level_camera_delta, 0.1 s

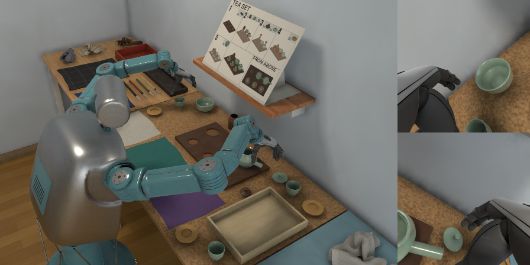R 279 989 1185, 2 100 0, 96 -2 28, 81, tips 15 -2 124, 21 93 127, 4 96 125. L -67 977 1719, -1 100 0, -79 -1 -61, 96, tips 15 25 116, 21 -116 118, 4 -117 120. Base. Camera 1098, 1 59 81, 100 -1 0

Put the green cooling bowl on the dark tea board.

R523511493500488501494t500506500i500511499m500490500 L539511499500502499500t500496502i500502501m500503501 B500500500
